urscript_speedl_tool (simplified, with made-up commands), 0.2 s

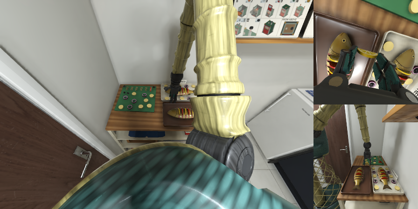R 136 677 627, -1 100 1, 3 -1 100, 55. Base. Head -40 51. Camera 790, 0 77 64, 100 0 0

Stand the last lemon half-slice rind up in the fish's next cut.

speedl(in_tool([-0.212, -0.105, 0.001, -0.01, -0.01, -0.04]), a=5)
rq_move(129)
set_base([0.000, 0.000, 0.00])
set_head([0.00, 0.00])
